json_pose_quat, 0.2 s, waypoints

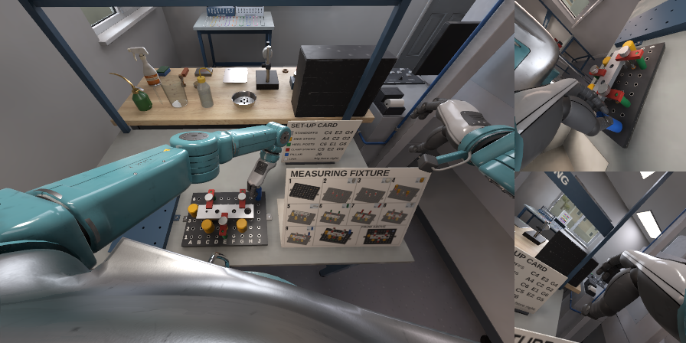R 503 -267 384, 56 0 -83, 83 0 56, 65, tips 15 6 125, 24 87 125, 7 87 126. L 426 106 90, -1 1 -100, 97 -25 -1, 10, tips 20 -35 123, 22 -55 123, 7 -63 125. Base. Head 14 53. Camera 98 20 660, 58 15 -80, 25 -97 0
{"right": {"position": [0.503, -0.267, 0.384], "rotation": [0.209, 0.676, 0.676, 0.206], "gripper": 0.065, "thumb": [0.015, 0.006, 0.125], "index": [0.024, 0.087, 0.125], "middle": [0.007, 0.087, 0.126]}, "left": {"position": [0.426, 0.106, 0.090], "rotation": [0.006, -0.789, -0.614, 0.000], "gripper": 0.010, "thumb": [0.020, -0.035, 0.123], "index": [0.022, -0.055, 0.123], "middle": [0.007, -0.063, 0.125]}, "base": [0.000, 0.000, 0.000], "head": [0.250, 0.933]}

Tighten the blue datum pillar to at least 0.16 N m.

{"right": {"position": [0.501, -0.269, 0.384], "rotation": [0.209, 0.676, 0.676, 0.207], "gripper": 0.066, "index": [0.024, 0.086, 0.125]}, "left": {"position": [0.425, 0.099, 0.092], "rotation": [0.003, -0.793, -0.609, 0.000], "gripper": 0.000, "thumb": [0.012, -0.058, 0.113], "index": [0.022, -0.050, 0.121], "middle": [0.006, -0.049, 0.119]}}
